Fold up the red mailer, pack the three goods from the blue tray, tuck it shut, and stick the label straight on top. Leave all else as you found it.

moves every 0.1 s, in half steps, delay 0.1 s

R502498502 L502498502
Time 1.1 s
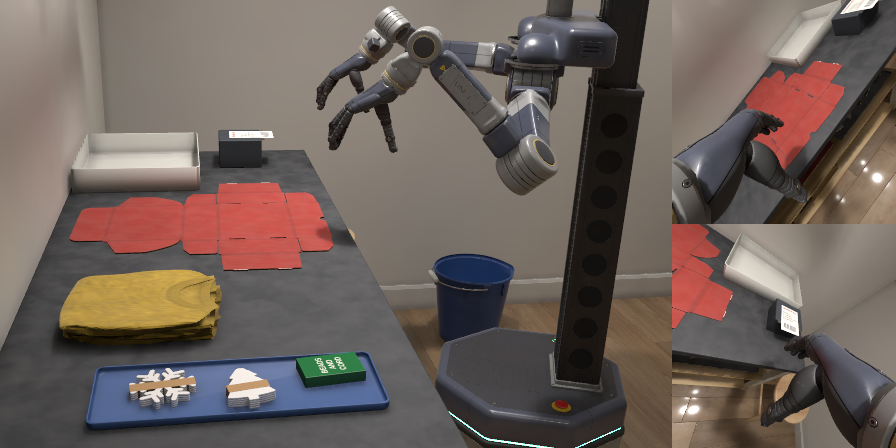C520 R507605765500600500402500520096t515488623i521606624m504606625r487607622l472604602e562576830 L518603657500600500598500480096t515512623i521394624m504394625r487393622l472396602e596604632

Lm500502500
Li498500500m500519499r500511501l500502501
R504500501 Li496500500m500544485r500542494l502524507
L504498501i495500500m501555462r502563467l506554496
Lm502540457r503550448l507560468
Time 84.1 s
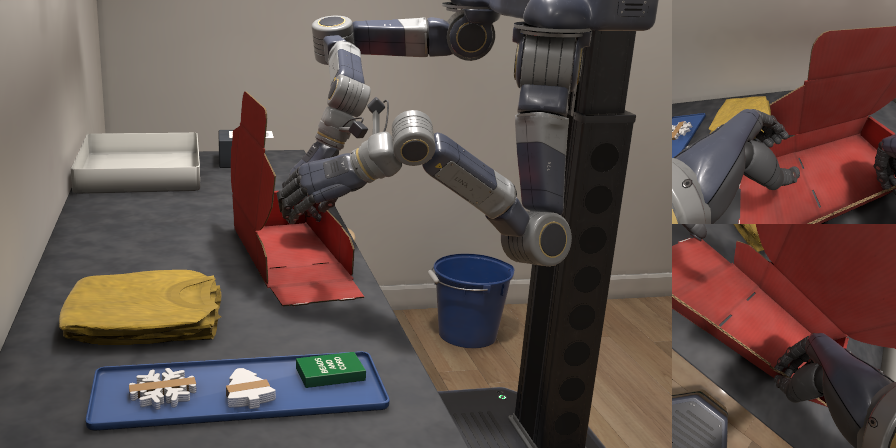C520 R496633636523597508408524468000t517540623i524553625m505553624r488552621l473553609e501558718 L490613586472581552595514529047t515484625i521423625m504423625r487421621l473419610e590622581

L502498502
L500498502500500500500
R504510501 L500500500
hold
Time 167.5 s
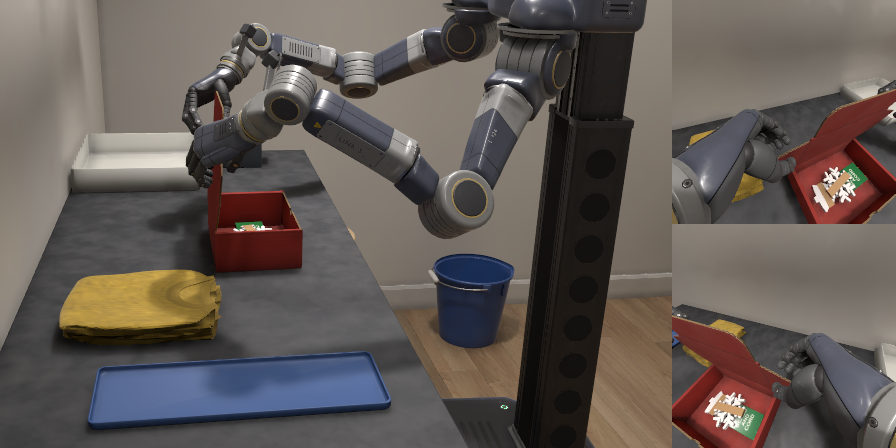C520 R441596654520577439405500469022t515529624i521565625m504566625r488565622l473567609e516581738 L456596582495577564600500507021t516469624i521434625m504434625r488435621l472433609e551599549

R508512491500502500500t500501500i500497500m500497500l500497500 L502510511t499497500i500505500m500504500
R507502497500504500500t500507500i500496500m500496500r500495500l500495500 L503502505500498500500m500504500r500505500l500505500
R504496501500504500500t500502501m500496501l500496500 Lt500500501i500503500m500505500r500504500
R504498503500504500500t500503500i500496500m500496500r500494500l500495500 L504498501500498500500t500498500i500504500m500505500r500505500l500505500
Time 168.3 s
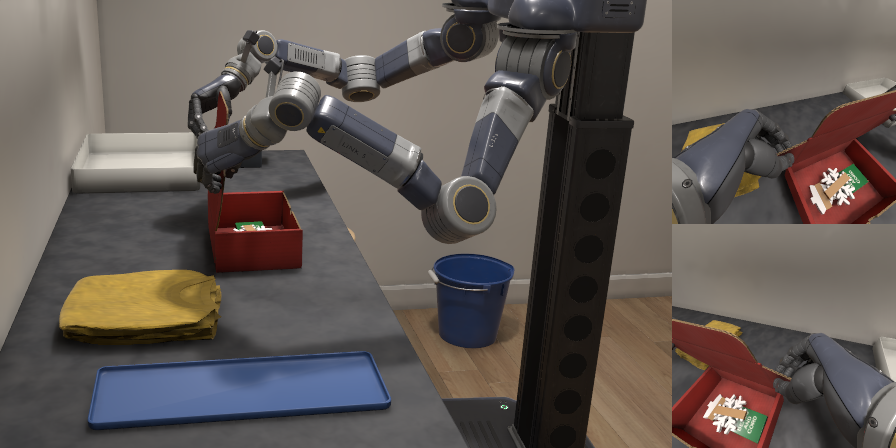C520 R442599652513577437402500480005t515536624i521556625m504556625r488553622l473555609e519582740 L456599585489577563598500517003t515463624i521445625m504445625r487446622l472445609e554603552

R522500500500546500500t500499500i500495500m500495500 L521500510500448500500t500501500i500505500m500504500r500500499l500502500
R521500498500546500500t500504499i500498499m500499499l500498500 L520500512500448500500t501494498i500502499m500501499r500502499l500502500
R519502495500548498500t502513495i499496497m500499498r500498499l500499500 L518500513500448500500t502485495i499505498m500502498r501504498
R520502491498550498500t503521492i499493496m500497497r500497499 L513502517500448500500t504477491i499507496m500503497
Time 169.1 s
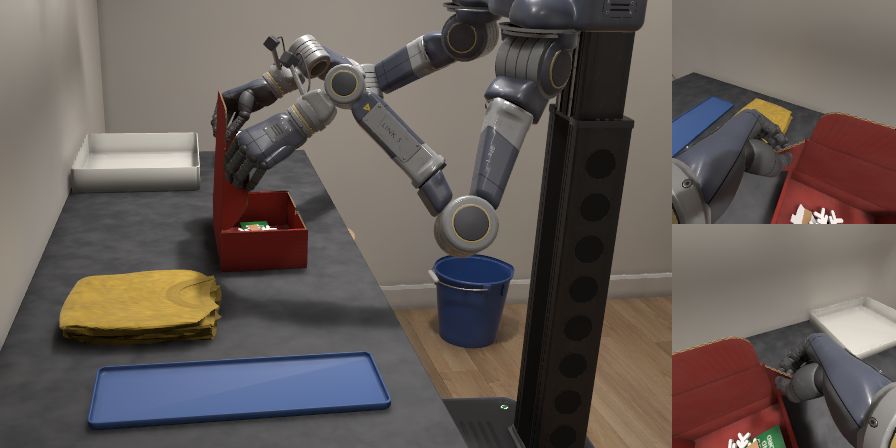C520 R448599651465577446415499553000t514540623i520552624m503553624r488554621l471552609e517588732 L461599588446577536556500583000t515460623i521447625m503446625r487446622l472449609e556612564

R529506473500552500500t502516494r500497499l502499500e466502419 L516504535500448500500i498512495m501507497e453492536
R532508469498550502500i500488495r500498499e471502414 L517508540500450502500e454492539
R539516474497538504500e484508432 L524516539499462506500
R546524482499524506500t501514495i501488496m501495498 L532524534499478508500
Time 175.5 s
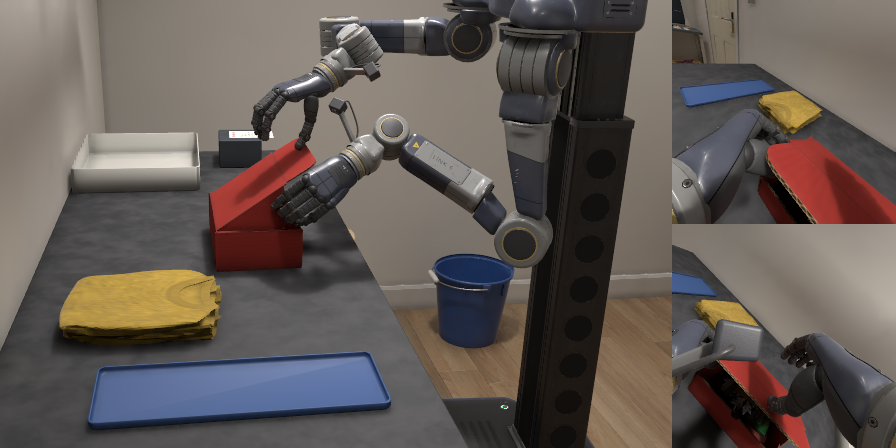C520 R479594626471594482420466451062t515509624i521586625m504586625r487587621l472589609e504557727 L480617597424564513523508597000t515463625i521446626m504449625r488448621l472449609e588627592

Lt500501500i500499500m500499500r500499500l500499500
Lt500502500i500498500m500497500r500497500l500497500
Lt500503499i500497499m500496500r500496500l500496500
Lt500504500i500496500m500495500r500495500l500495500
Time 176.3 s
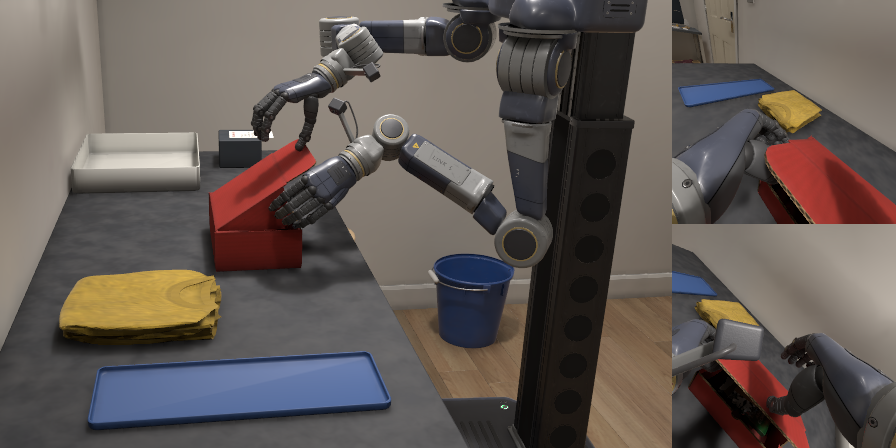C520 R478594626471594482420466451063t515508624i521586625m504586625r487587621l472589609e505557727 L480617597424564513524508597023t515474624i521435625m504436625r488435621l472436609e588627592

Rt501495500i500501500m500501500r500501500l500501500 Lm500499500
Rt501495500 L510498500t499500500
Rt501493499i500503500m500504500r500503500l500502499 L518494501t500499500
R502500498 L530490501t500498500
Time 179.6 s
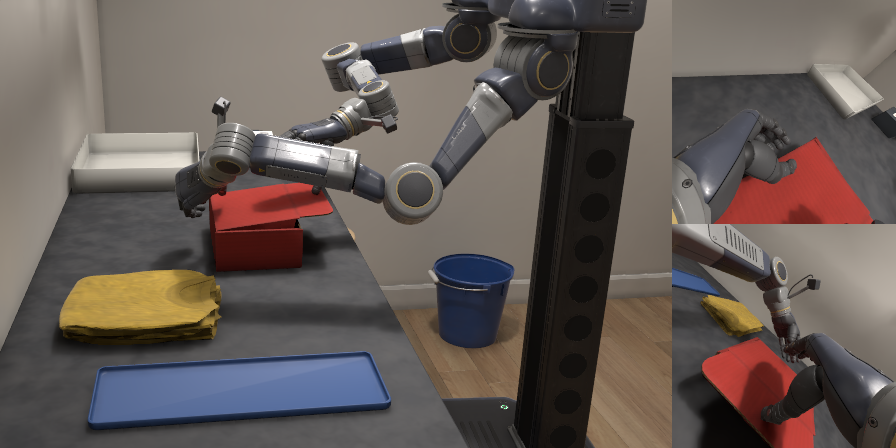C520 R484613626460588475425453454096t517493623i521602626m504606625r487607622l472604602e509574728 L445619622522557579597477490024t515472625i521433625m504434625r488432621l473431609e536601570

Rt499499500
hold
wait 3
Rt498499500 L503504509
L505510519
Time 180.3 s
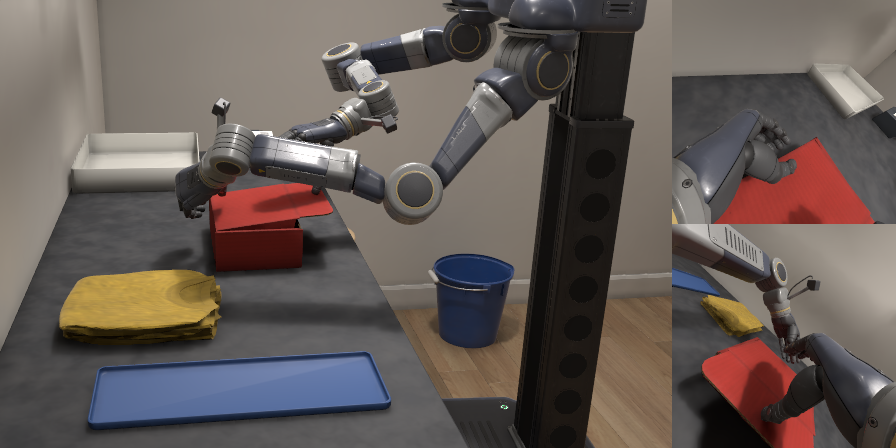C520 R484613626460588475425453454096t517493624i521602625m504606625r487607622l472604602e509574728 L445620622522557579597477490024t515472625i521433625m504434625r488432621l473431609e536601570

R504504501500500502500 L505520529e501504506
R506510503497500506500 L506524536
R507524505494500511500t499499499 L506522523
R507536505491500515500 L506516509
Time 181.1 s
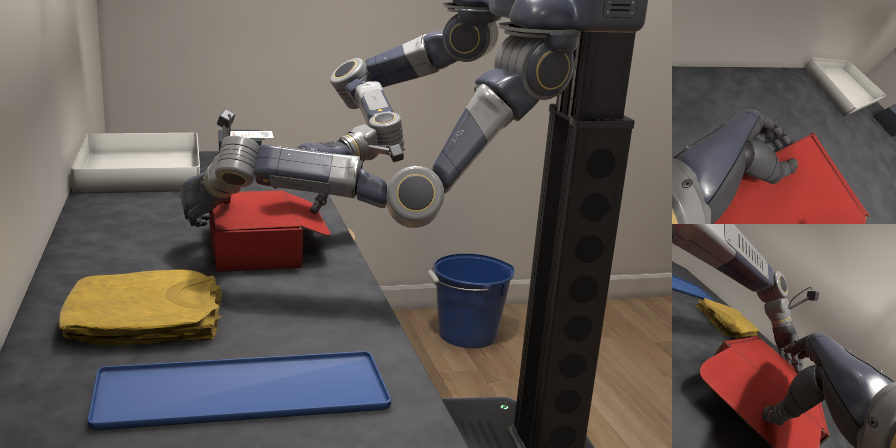C520 R485623627448579468433439459094t514495623i521602625m504606625r487607622l472604602e515585731 L446626628522557579597477490024t517472625i521433625m504434625r488432621l473431609e537603572

R500536500 L502506502
R517528505t501498500
R527516507t501499500 Lt495500500
R531504508
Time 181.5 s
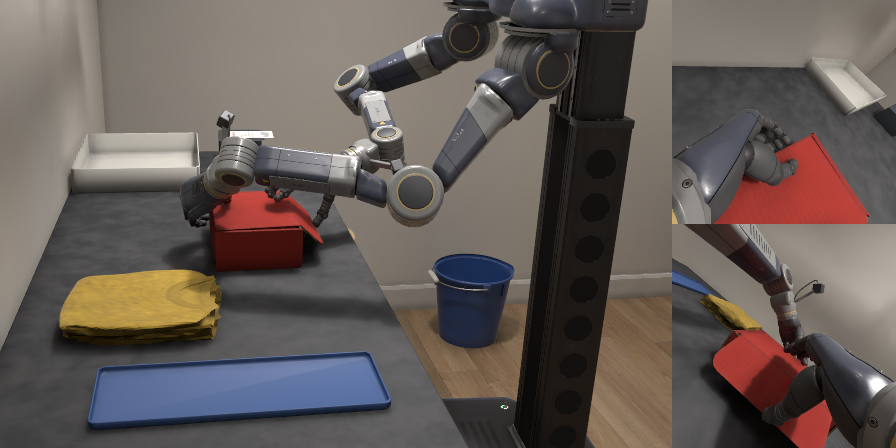C520 R487628627448579468432439459096t515493623i521602625m504606625r487607622l472604602e516588731 L446626628522557579597477490025t518474624i521433625m504434625r488432621l473431609e537603572

R525498507 Lt494499500
R518494503t500497501e498500500
R510496502t499496500 Lt493499500
hold
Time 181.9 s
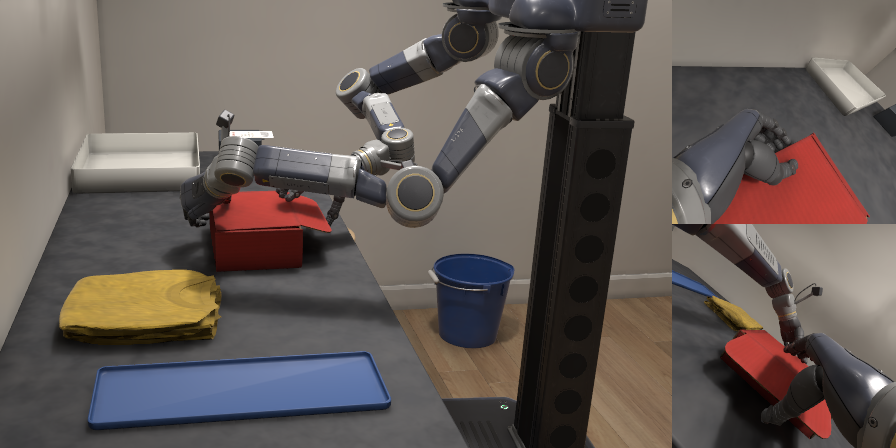C520 R492628628448579468433438459096t515489623i521602625m504606625r487607622l472604602e518590731 L446626628522557579597477490025t517474624i521433625m504434625r488432621l473431609e537603572

Lt493499500
Rt500499500 Lt492499499
hold
Lt492499499
hold
R500494500502500498500 Lt492499499
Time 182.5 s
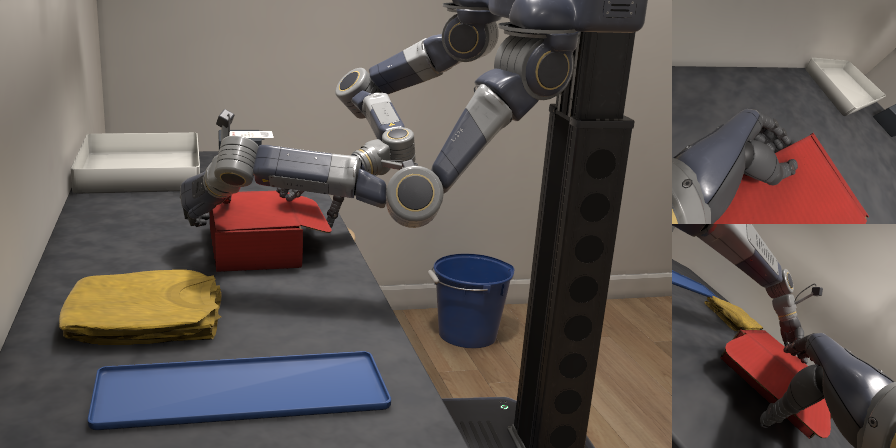C520 R492628628448579468433438459096t515488623i521602625m504606625r487607622l472604602e518590731 L446626629522557579597477490025t516474624i521433625m504434625r488432621l473431609e537603572

R496488499503500496500
R487484496503500494500 L502502500t491498499
R473486493503500494500t500501500i500502499r500498500l500499500 L502498500t494498500i500501500m500501500r500502500l500501500
R463492493503500496500t500505501i501500500m500498500 L502496498t499495499i500503499m500502499
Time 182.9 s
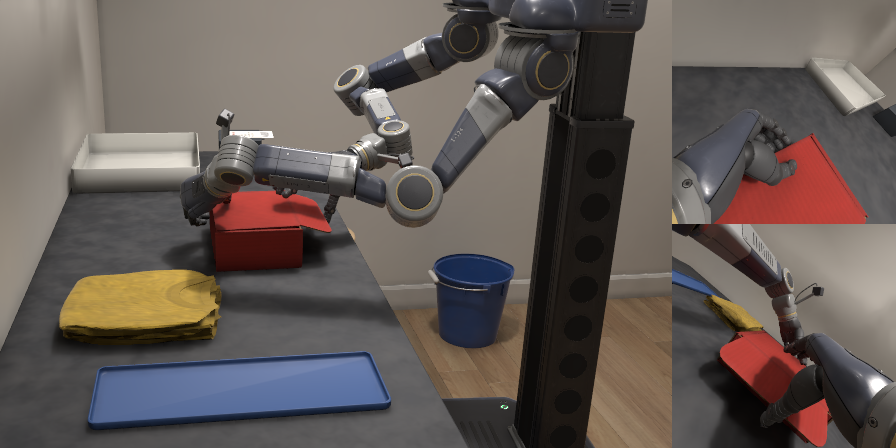C520 R488625627451581470430442457096t516487623i521601626m504606625r487606622l472603603e516587731 L446626629522557579597477490024t514473624i521434625m504434625r488433621l473431609e536603572

R459496493t500512503i500497501m500497500r500493500l500496502e487480496 L500496498t501488497i500507498m500504498r500503500l500503500
R461494493500500500500t498507502i500502499m500497500r500498500l500497502 L500496500t503480493i499512497m500509497l500506500
R464488496500500500500t497509503i500502499m500497500r500498500l500500501 L502496500t503470487i499516495m500514496r500506498
R472478499502500498500t497512503i500503499m500499500r500497500l500498501 L504494501m501514495
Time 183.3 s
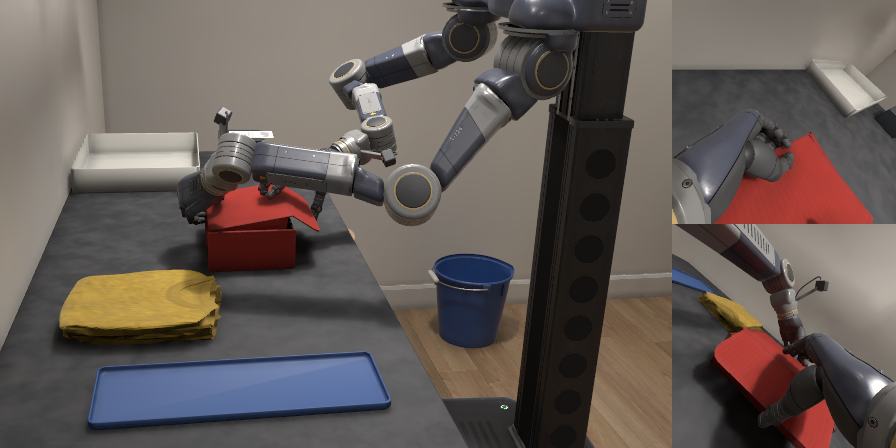C520 R482625626452583470429444457096t518485622i521599626m504603625r487602622l472600604e514585730 L445625628521557579597477490005t517457620i520443623m504431626r487432622l472436609e536602572

R480472500502500498500t497521504i500499500m500498500 L504494501t502485493i500510496m501514496l500503500
R484472499t497531504i500494501m500495501 L504496501i500512495m501513495l500504500
R484476499t498540501i500484502m500491501 L502496500t502487493i499513495m500512496r500502500
R486482501499500504500t499536500i499482503m500492501e494484501 Lt502486493i499514495m500512496l500503500
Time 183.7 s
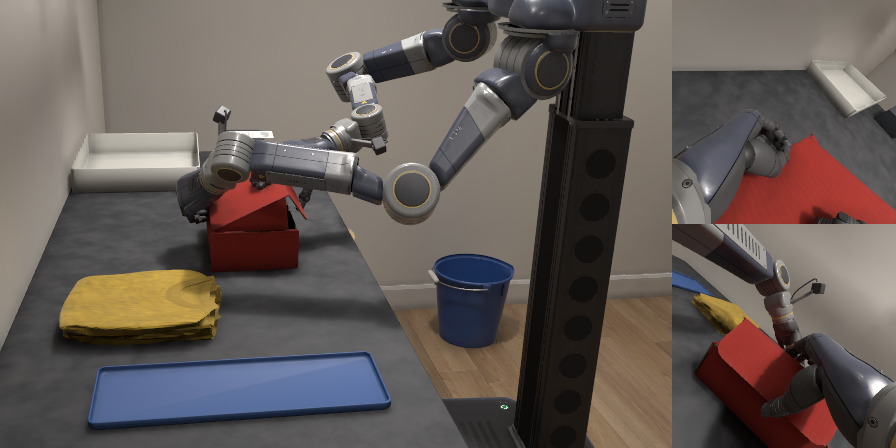C520 R478619625453584471429445456083t518500626i521597627m504599626r487599622l473596607e512580730 L444624628522557579597477490000t517450618i521443623m504438625r488438620l472440609e535602572

R487490504499500504500t499530498i500478502m500493500r500498500l499501499 L502496500i499515495r500502500l500502500
R485498503499500504500t500528496i499476501m500494499r500497500 L502498500t502489494i500514495l500502500
R483504503500502502500t500526496i499475501l499501500 Lt501494497i499511496m501505498
R487508502500502500500t501525495i499473500m500493500r500496500l499500500 L502498498t501498500i499508497m501503499
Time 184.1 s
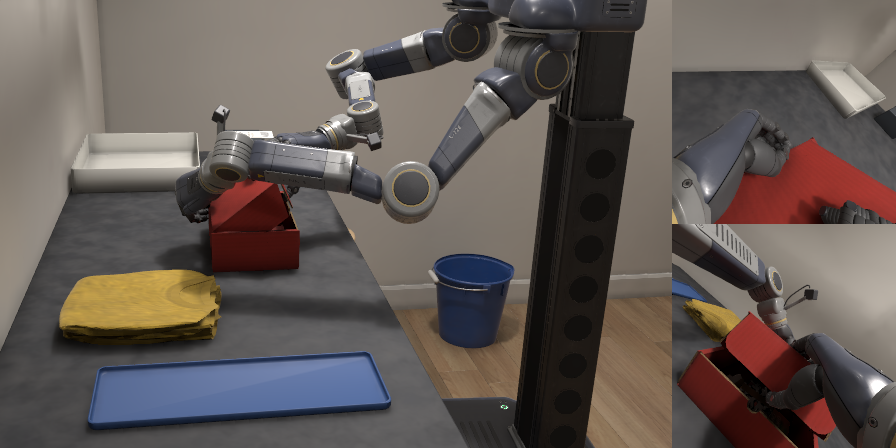C520 R474616625449580468432440458064t517515626i521596627m504593625r487596622l473594607e511579730 L444624627522557579597477490000t516449618i522444624m504443624r488440620l472443609e535601572

R491510503t501523495i499473499m500491500r500494500l500498501 Lt500503502i499505499m500502500r500499501
R495510503t501516496i499482500m500493500 Lt500505503i500504499l500502500
R497510504t500506498i499487500m500497500 Lt500510504i500501500m500501500r500498501
Rt500500499i499491500m499500500 Lt500507503m500502500r500499500l500502500
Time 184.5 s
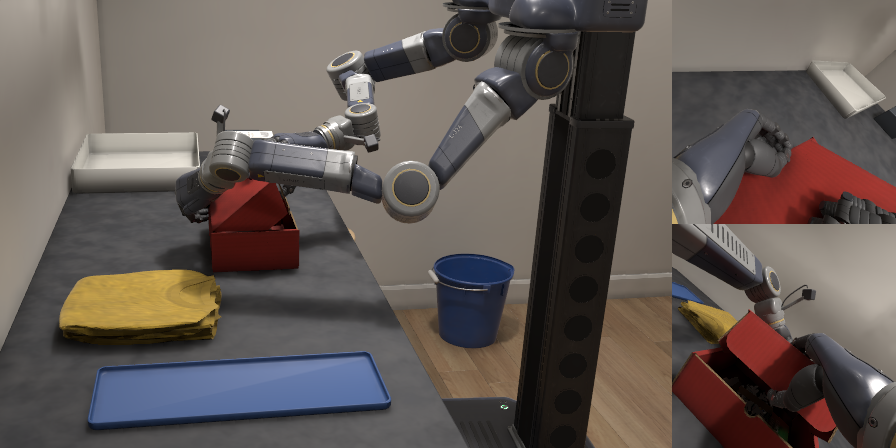C520 R473616625448579468432439458062t517516625i522595626m504592625r487590622l473592608e512580730 L444624627522557579597477490000t516455621i521444625m504443625r488439621l472445609e535601572

Rt500497500i499493500m500502500 Lt500503502i500502500m500502500
Rt499496500i499495500m500503500 L504500503t499502501
Ri499495501m501500500 Li500503499m500502499l500501500
Rt499503500i499491501m500494500r500494500l500495501 Lt499501500m500503499l500502500
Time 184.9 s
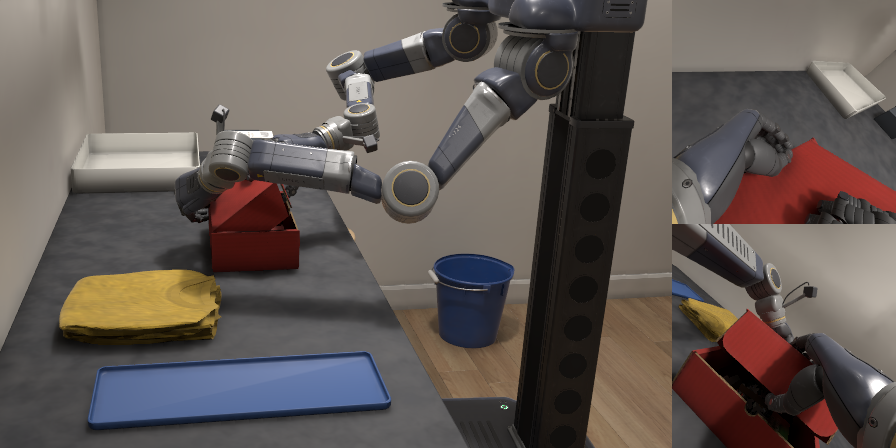C520 R473617625450581469431441458070t518509624i521594625m504594625r487590622l473592608e512579730 L444624627522557579597477490000t516456622i521445625m504444625r488438621l472446609e535601572

R500502502503500496500t499503500i499492501m500495500
R498504500503500494500t498502500i500494500m500499500
R496506499506502491500r500501500 Lt500501501
R494506497508502487500t498502500i500496500 Lt499503501i499501500m500502500
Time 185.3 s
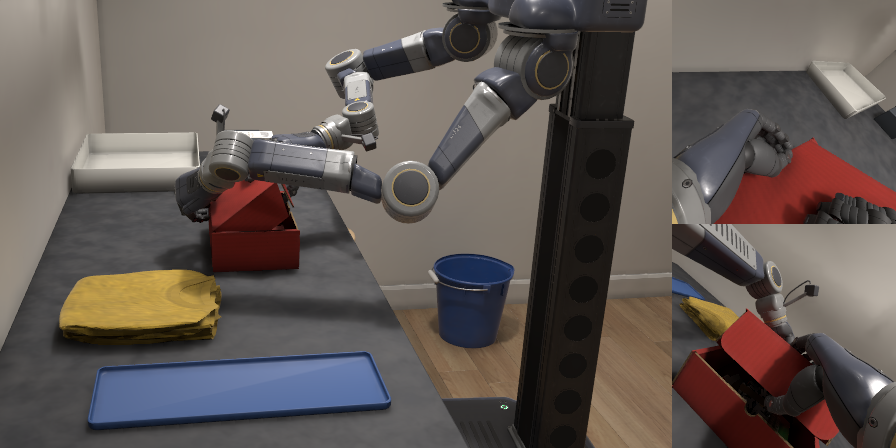C520 R472617625452583471429444457071t518507624i521593625m504591625r487586622l473587609e510578729 L444624627522557579597477490000t516456622i521445625m504444625r488438621l472448609e535601572

R493506495511500484500t499502500i500498500r500501500
R491506492511500482500t500501500i500500501r500499500 Lt499505501i500501500r500499500
R493506493511502482500t500501500i500501501m500501500r500501500l500501500e480464478 Lt499505502m500501500
R495506493511502482500t500501500i500501500m500501500r500502500l500503500e480462474 Lt499505502i501500500
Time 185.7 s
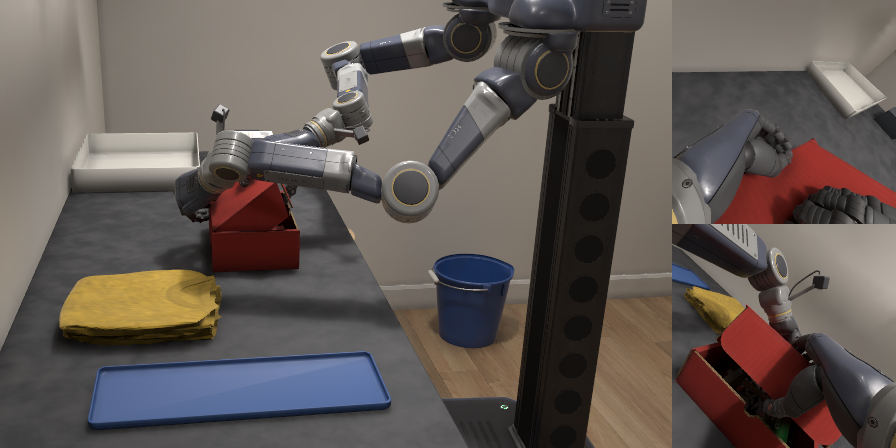C520 R471618624461589476423454455077t518502624i520596625m504593625r487587621l473587609e508573727 L444624627522557579597477490000t516457622i521445625m504445625r488437621l472448609e535601572

R497506493511500484500i500499500
R499508496511498482500t500503501 Lr500499500
R498512498509500481500t500504501 Li499499500m500498499l500493500
R498514498509500481500t499507501i501495502
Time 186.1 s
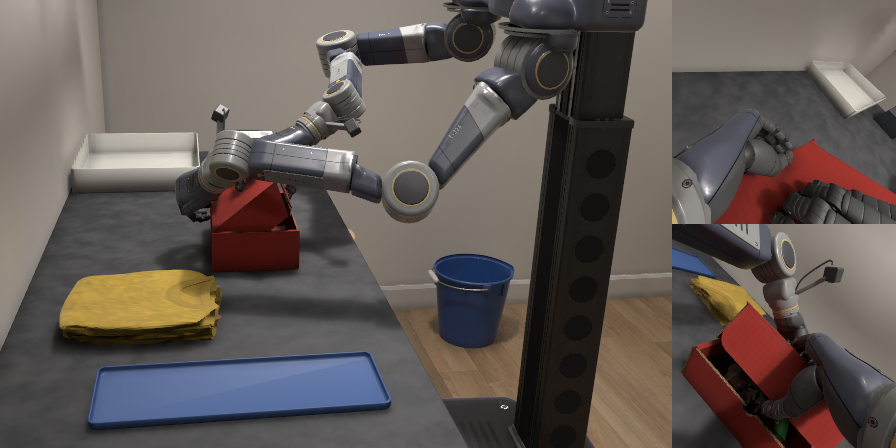C520 R470619623472595484418468452085t519498624i520600624m504597624r487590621l472590609e504566722 L444624627522557579597477490000t516458623i521445625m504444625r488436621l472446609e535601572

R500516498512498480500t497508501i501493502m500497501l500502499 Lr500499500
R501518496514498478500t497516501i501488502m500495501 Lt499507502i500499501m500499501r500506500
R501522496514500476500t497525500i501482502m500491501r501497501 Lt499508502i500499500
R500520498512500478500t499533498i500479502m501489500r501496500e492478478 Lt499508502
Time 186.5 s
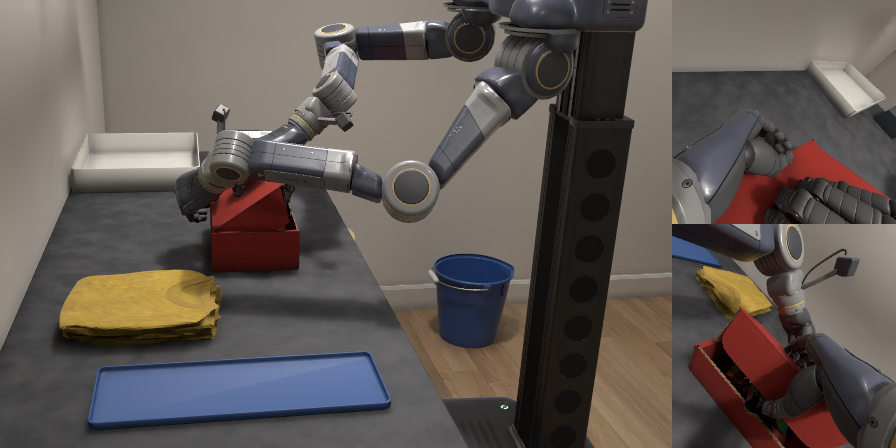C520 R470621623484598491415481450074t517506625i521595625m504594625r487589622l472591608e502562719 L444624627522557579597477490003t516461624i521443626m504442626r487440621l472441609e535601572

R500512500509500483500t500520499i500488501m501494500r500499500e493480481 L502500500t498506502
R502516502508500487500t500507500i500492501m501496501r500501500 Lt498506501
R504518503508498489500t500498500i500495501m501498501r500503500
Rt500496500i500496501m500498501r500502500 Lt497506501
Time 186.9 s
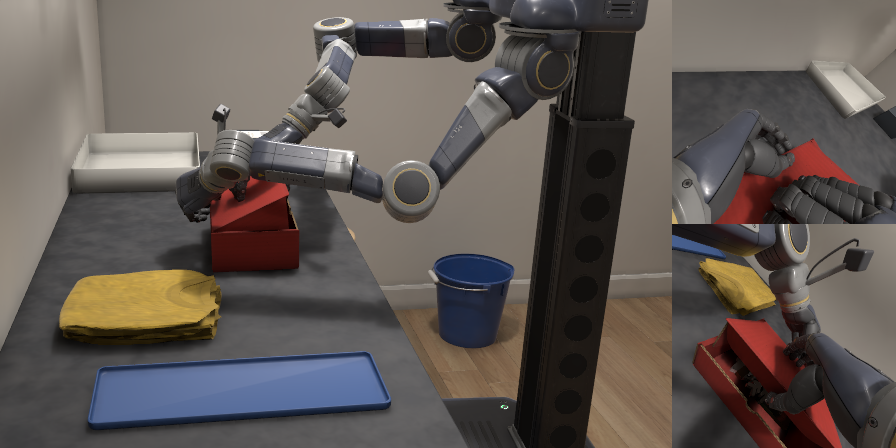C520 R470620622488599493415486450070t518510625i520595625m504595625r488589622l472592608e502559717 L444624628522557579597477490006t516463624i521443625m504442626r488442621l472441609e535601572

hold
R502516502506500491500t498500500i500498501m501499501r500499500
Rt496502501i501498501
R500514502t496502500 Lt497504501
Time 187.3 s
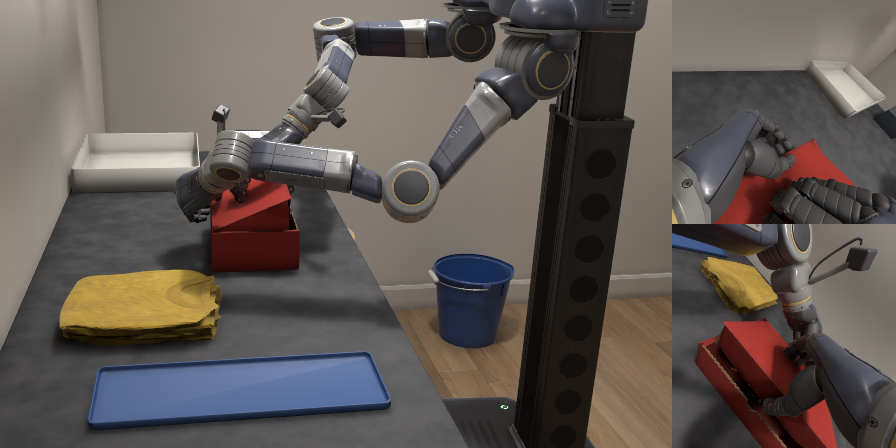C520 R470621622490599493414488450079t519501625i520595625m503595625r488589622l472592608e502559717 L444624628522557579597477490007t516465624i521443625m504442626r488442621l472441609e535601572

Ri501498500
Rm501499500r500501500 Lt496503501
Rt497510500i501497500m500498500 L500500500l500499500
R502514502t497513501i500495501m500497501 L500498498
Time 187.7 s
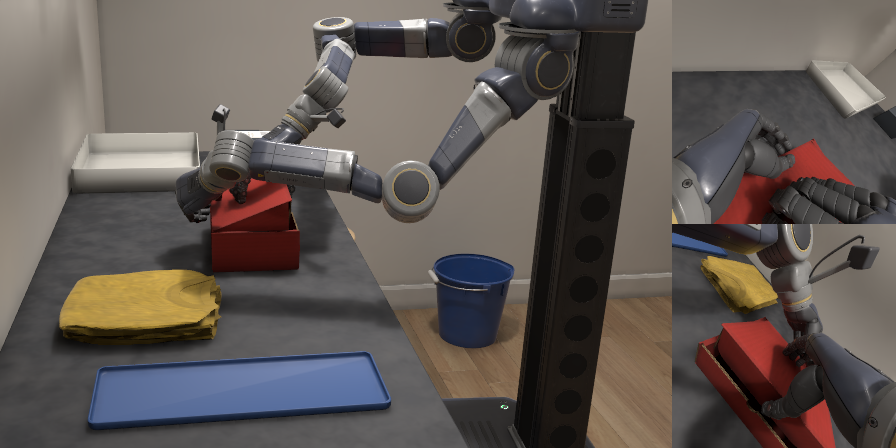C520 R470621622490599494414488450081t518499624i520595625m504595625r488589622l472592608e502559717 L444624627522557579597477490007t516465625i521443625m504442626r488442621l472441609e535601572

R504514503505500495500t497511501i500496501m500498501 L498496498t496505500i500498500m500498499r500498501l500498500
R505516505t497505501i501497501m501499501r500503500l500502499 L495494495
R505518505505500493500t497496500i501501500m501501500r500508500l500506498 L491490494t498506500i500496501m500497500r500497500l500497500
R507518505506502491500t497494500i501502501m501502501r500508500l500507497 L491488494t501501499i500497500
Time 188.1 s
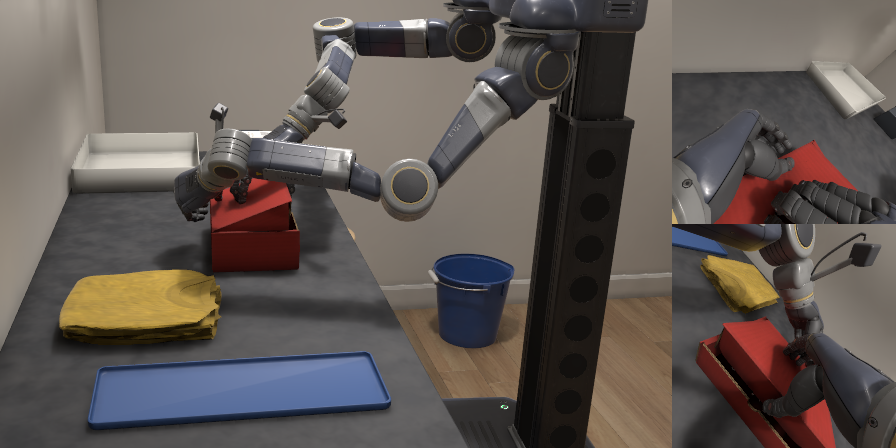C520 R471621623490599494414488450081t517501625i520596625m504597625r488591622l472593608e502559717 L443623627522557579597477490013t512469625i521441625m504441625r488440622l472439609e534601572

R509516504t497493500i501504501m500503501r500508500l500506497 L491486492t503500499i500496500m500496500r500496500l500496500
R509514504t498496500i500504500 L494484489m500497500
R509514504503500496500t499497499i500504499m500504500r500504500l499504498 L499478484t502502500i500496500m500496500r500495500l500496500
R507516505t500499500r500502500 L505468472m500497500r500497500
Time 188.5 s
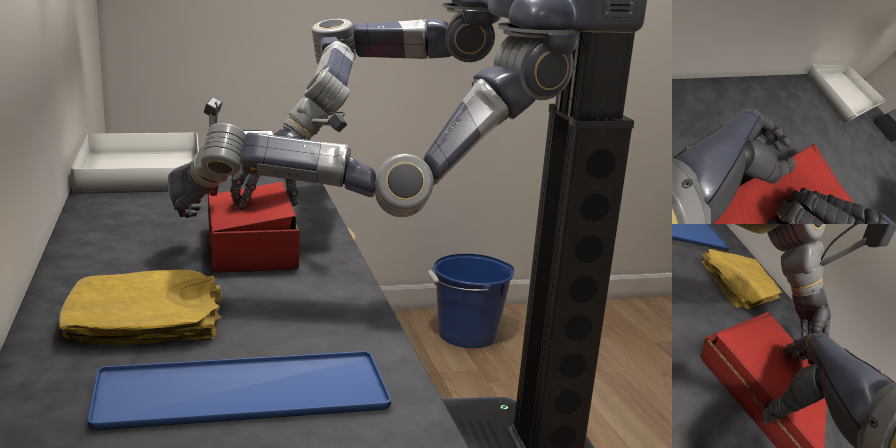C520 R472624623493600496413491451094t514492624i521600626m504601625r488601622l473597606e502560716 L441619624522557579597477490019t515470624i521436625m504436625r487436622l472434609e532598571

R507518505i500504499m500504500r500502500l499505498 L506462467t500504500i500496500m500496500r500496500l500496500
R508518503i500504499 L506464467
R506516503t501499500i500504499m500503501r500501500 L507470473t500503500i500497500m500497500r500497500l500497500
R504514503i500501500 L505480483t500502500
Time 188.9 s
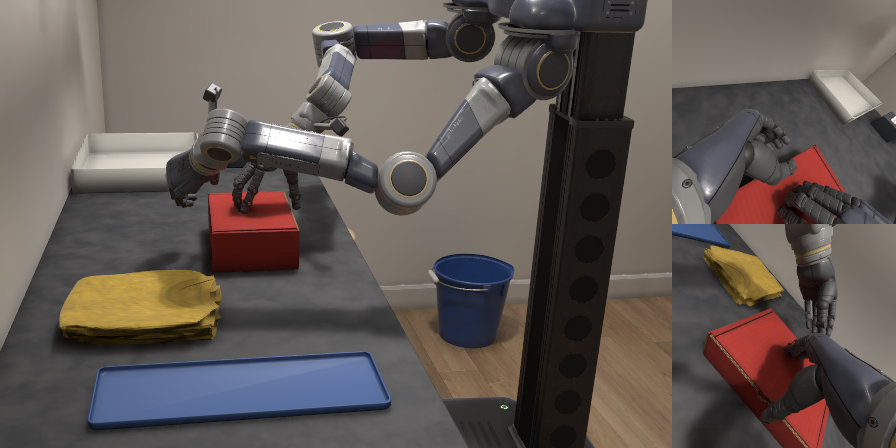C520 R473626624493600496413492451096t514491624i521604625m504604625r488603622l472601604e502561717 L442612618522557579597477490026t515474624i521433625m504433625r487432622l472430609e532596568

Ri500499500 L502488490
hold
hold
Rm500501500 L502500502
hold
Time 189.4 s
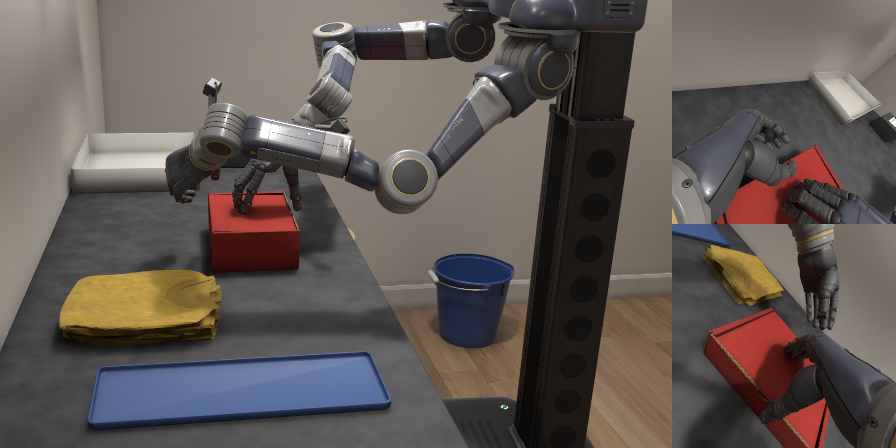C520 R473626624492600496413491451096t515490624i521603625m504604625r488603622l472602604e502561717 L442610616522557579597477490029t515475624i521431625m504431625r487430622l472429609e532595567

R502502502m500500501 L502494502
R502490502m500500501 L502480500
R503470507t500501500e498474502 L502462500
R504444513500502500500m500499499 L504444501
R506444544499504504500t500502500i500498500m500497499r500498500l500499501 L507448497497504504500r500501500e488474488
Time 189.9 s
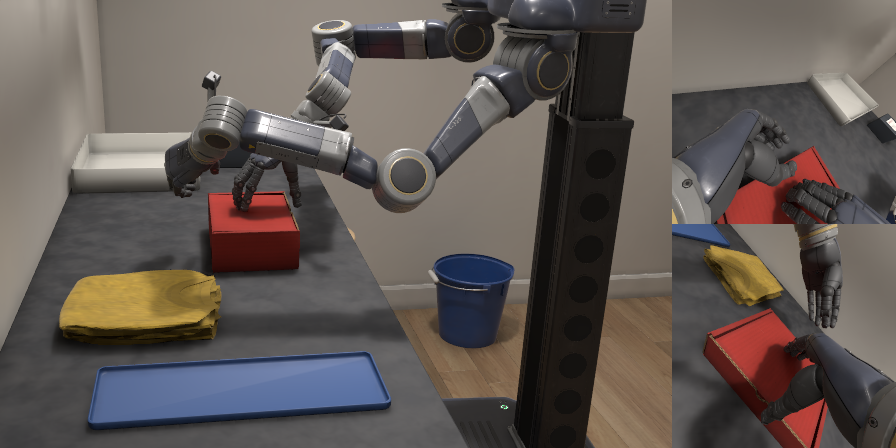C520 R473622624493600496413493451096t515491624i521603625m504604626r488603622l472602604e502557718 L442605616522557579597477490029t515475624i521431625m504431625r487430622l472429609e531593566

R510468593497506508500t500503501i500497501m500501500 L509474494493508507500
R510488626496508509500t500513502i500492501m500499500r500496500l500497501e548496618 L510496492492510509500t500497500i500501500l500501500
R508496636496508511500t500505501i500497501m500498500e565492625 L509502494492510509500t501492499i500503500m500502500
R508496636496508513500t500512501i500494501m500494500r500496500l500498501e582496620 L510504492492510509500t500498500i500501500m500501500r500501500
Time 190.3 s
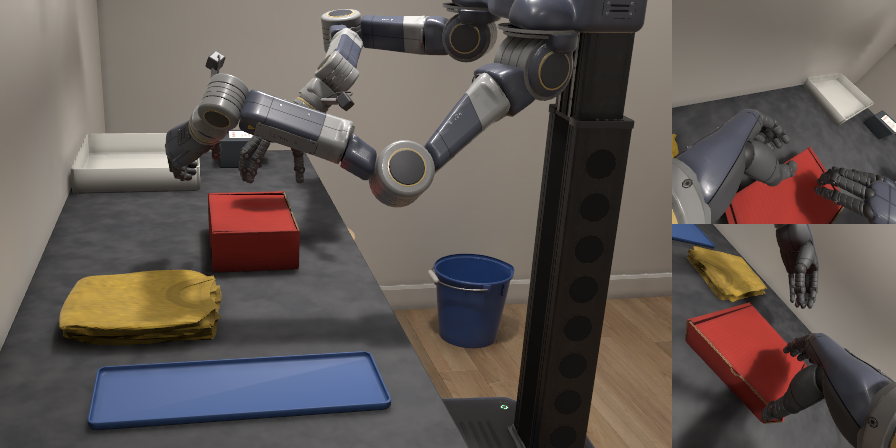C520 R474615646487599495411486456086t516499626i521597626m504603625r488600622l472598606e512554742 L444600614523562575597481485027t515473624i521432625m504431625r487431622l472429609e531591564

R511494634496508511500t499497499i500500499m500495500e601500618 L512504490490510508500t500502500
R511494634496508511500t499498499i500499499m500495500r500496500l499500500e617494608 L512504488490510508500i501500500m500501500
R511496634498508512500t500497499i500503499m500499500l500499500e629490594 L512504488492512509500t500502500i500501500
R510494636498510512500t500511500i500496501m500497500r500496500l500498501e640486578 L510502490492512509500t500498500r500501500l501501500
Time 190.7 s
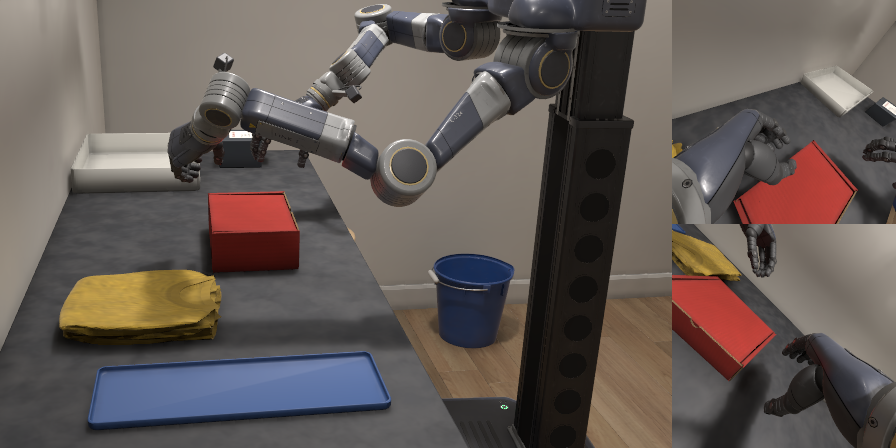C520 R476614675477597492411475462082t515499625i521595625m504597625r488596622l472595607e538553766 L446601611525568569597487478026t515473624i521433625m504433625r487432622l472430609e531591562

R508494636496510511500t500501500i500498500m500499500e646480561 L510502490492510509500t501492498i500503499m500501499
R509496634496508511500t500509500i500493500m500496500r500496500l500499500e641476539 L510504488490510508500t500498500i500501500m500501500r500501500l500502500
R509494634496508513500t500498499i500500499l500499500e633478520 L510504488490510508500t500493498i500504499m500502499l500501500
R511494634496510513500t500501499i500497500m500495500r500496500l500498501 L510504488492510509500t500502501i500499501m500499501r500501500l500501500
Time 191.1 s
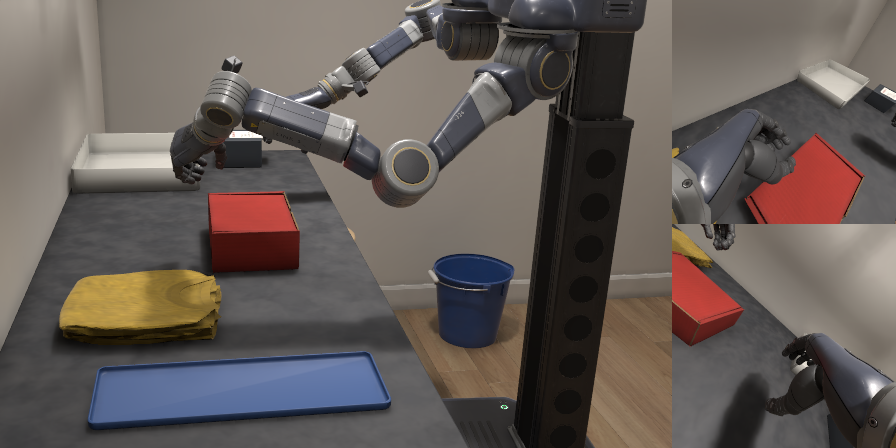C520 R477613705467594491411466468071t515507625i521591626m504594625r488592622l473592608e570549776 L448602609526575562595491471020t515469623i521435625m504434625r488433622l472431609e532590561

R511494634496510511500i500497500m500495500 L512504490492510509500t500494499i500503499m500501500
R509494632496508511500t500502500i500495500m500495500r500496500l500496501 L512504490492510509500t500503501i500499500m500499500r500501500l500501500
R509494632496508511500t500503500i500499500m500499500 L510504488492510509500t500504501i500499500m500501500
R509494619496508511500t501514500i500495500m500497500r500496500l500496500 L510504490492510509500t500503501r500501500l500501500
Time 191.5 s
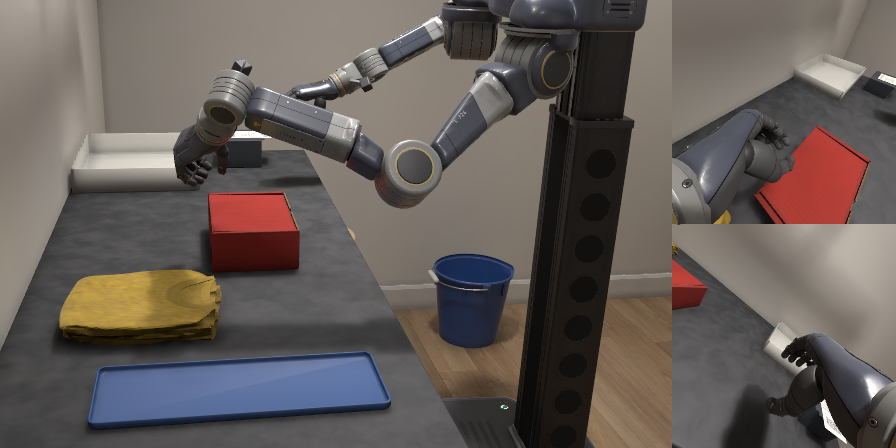C520 R479611735458590490413457476066t515507624i521587625m504588625r488587622l473589609e590544774 L450604606525580555593496464017t515467623i521436624m504434625r488434622l473432609e533591560

R509496597496506509500t500503500i500497500m500497500e519482493 L508502491493508507500t500495499i500502500m500501500
R506496582499506508500t500508500i500495500m500496500e503476496 L508502491495508505500t500498500i500500501
R505494584499506508500t499498500i500499500m500499500l500499500e496478497 L508502491495508505500t500502500l500501500
R508494605496508511500t500502500i500499500m500499500r500498500l500498500e494488499 L510504490493508507500t500504501i500500501m500501500
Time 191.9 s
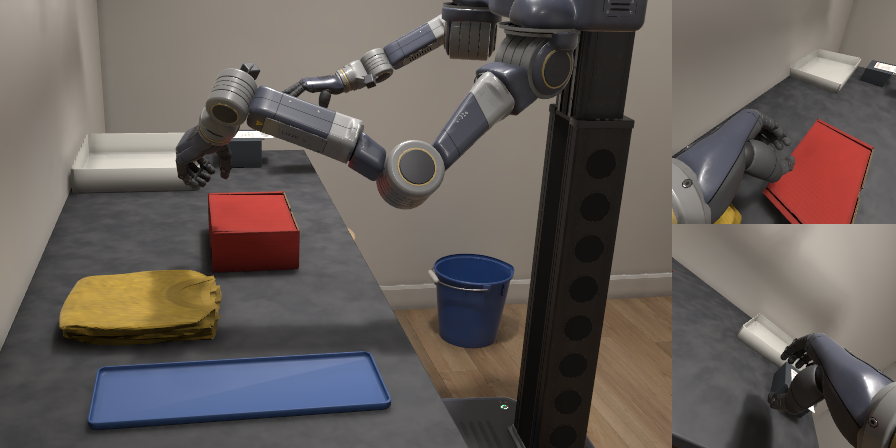C520 R480610757451587491415450481054t515515624i521583625m504585625r488584622l472586609e593539773 L451605604524584549591498458017t515467624i521436625m504435625r488435622l472433609e533591559

R506496615496508513500t501510499i500494500m500496500r500495500l500496500e493506503 L512502488490510510500t500502501i500501500m500499501r500501500l500501500
R501506596497506516500t500500499i500496500m500495500e493532507 L517504485487516514500t500495499i500504499m500501500l500501500
R497518564497504518500t499500500i500495500m500495500r500495500l500495500e492558509 L520508479485520518500t500498500i500503499m500503500r500503500l500502500
R486530530496502520500t499497501i500497500m500495500 L523512474480524521500t500494499i500505499m500502500r500502500
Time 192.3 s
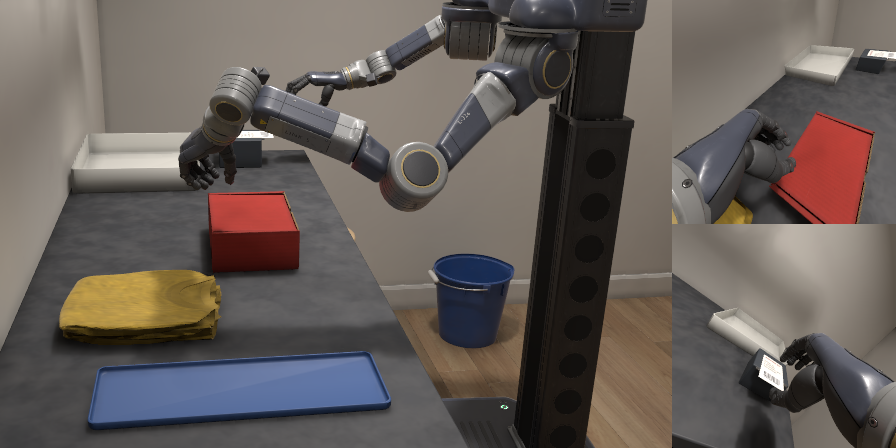C520 R480610778443581491420442486045t516520624i521579626m504582625r488580622l473582609e592541773 L453606601522589541587502451018t515469624i521437626m504435625r488436622l472434609e535591558

R479536504496502524500t500505500m500499500r500495500l500496500 L528512470477528524500t500502500i500500501r500501500
R479540494496502524500t500499500m500499500r500499500l500499500 L530514469477530524500t500497500i500501500m500501500r500502500l500502500
R479540494498500524500t500504500i500494500m500495500r500495500l500495500 L530514469475530524500t501489497i500506498m500504499r500503500l500503500
R479540494498500524500t500503500 L528514468475528524500t500499501i500502500m500504500
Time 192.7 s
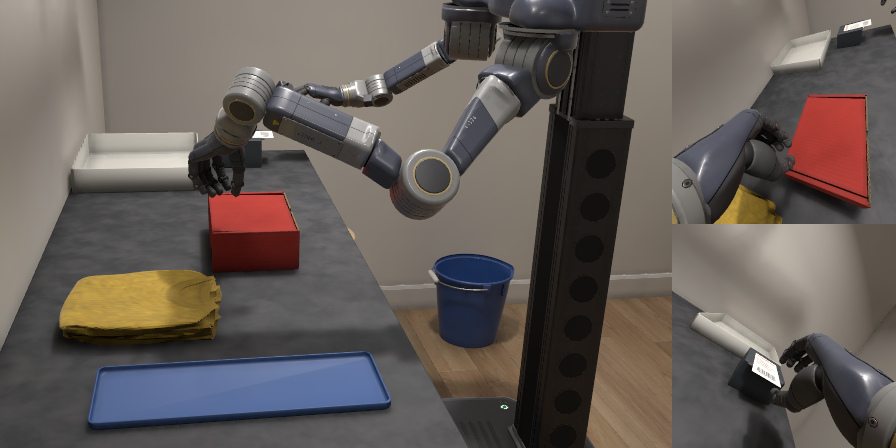C520 R475619781428569488432427490043t515519624i521576626m504578625r488576622l472578609e590565773 L459610594510598520572507431011t515465624i521440625m504438625r488439622l472436609e541594554

R483536495496500520500t500504500i500495500m500495500r500495500l500496500 L525512472480526521500t500496498i500504499m500502499l500502500
R489526496498500514500t500503500m500499500 L520508479487520514500t499506502i500498501m500500501
R492514497500500510500t501512497i500493498m500497499 L514504488492512509500t499503501m500501500
Rt500501500i500499500m500499500 L507502495495504503500
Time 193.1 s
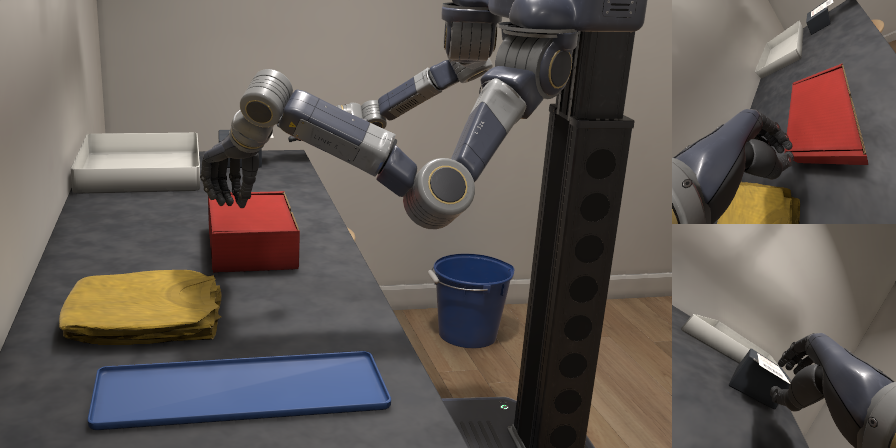C520 R471626781420558487443419491033t515523624i521570625m504573625r488571622l472573609e586577771 L463612588498600506558506419006t515463623i521443625m504440625r488441622l472439609e545596552

Ri500502500m500498500 Lm500501500
R502498498
hold
hold
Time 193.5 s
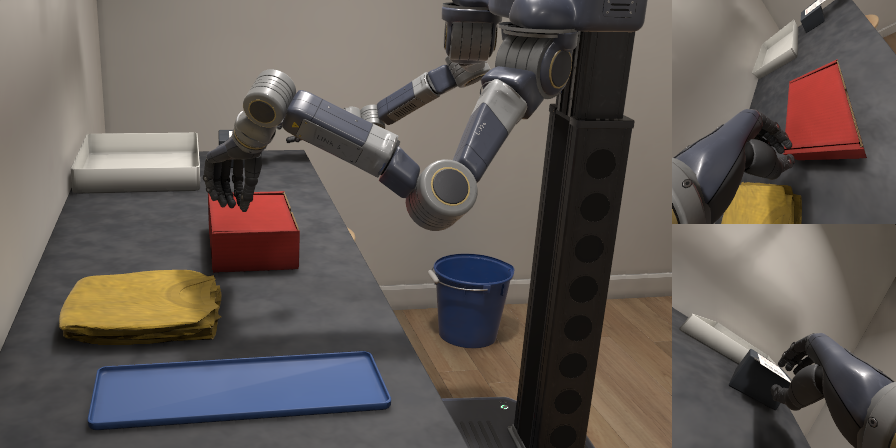C520 R470626781419557487443418491031t515524624i521570625m504570625r488570622l472573609e586577770 L463612588497600504558505418008t515465624i521442625m504442625r488441622l472439609e545596552

hold
L503498496
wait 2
R498498498t500501500i500499500m500499500r500499500l500499500
R492498499t500503500r500497500l500496500
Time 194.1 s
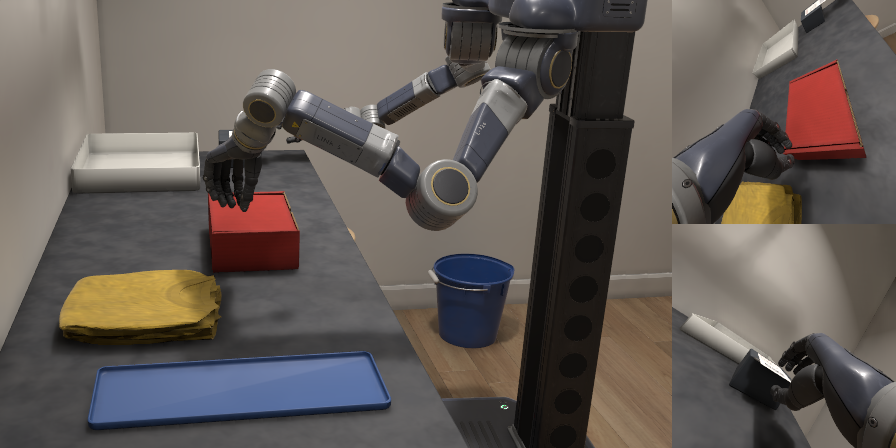C520 R470626781419557487443418491031t515524624i521570625m504570625r488570622l472573609e586577770 L463612588497600504558505418008t515465624i521442625m504442625r488441622l472439609e545596551

R486500498500502500500t501509498i500496499m500498499
R480500498t500504500i500496500m500496500r500495500l500495500
R476500498t500502500
R476500498t500501501i500498501m500497501r500495500l500495500
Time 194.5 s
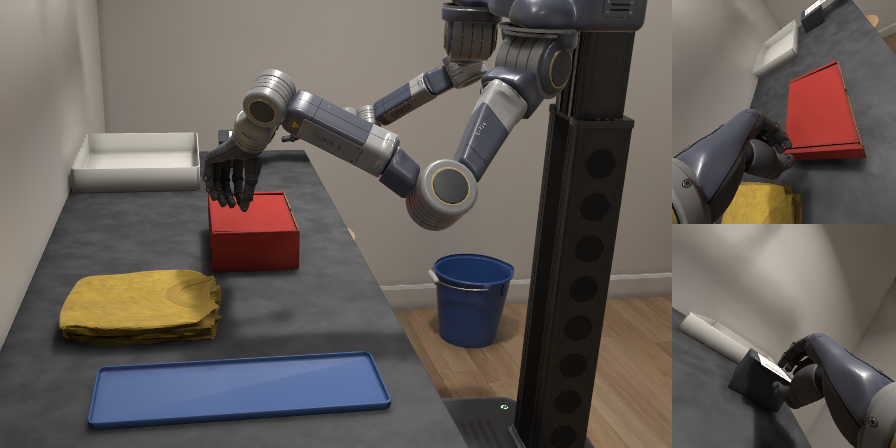C520 R466627781419557488443418491022t515530624i521566625m504567625r488566622l472568609e582578770 L463612588497600504558505418008t515465624i521442625m504442625r488441622l472439609e545596551

R478500498t500502500i500496500m500496500
R478500496t500503500i500495500m500495500r500497500
R484500497i500499500m500499500
R490498498t500507498i500497499m500499499l500499500
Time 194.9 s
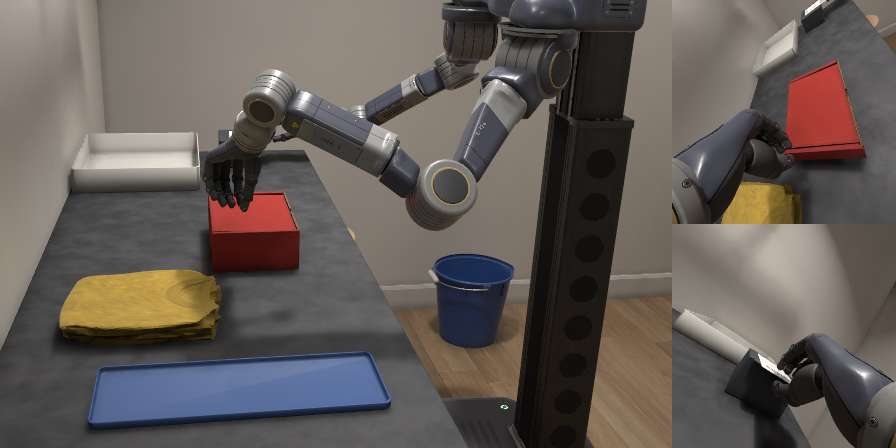C520 R461627780419557488443418491015t515532624i521562625m504562625r488561622l472564609e577580770 L463612588497600504558505418008t515465624i521442625m504442625r488441622l472439609e545596551

Rt500501500i500499500m500499500
Rt500506498i500496499m500497499
Rt500499501i500499500m500498500r500496500l500497500
Rt500501501i500497500m500496500r500495500l500495500
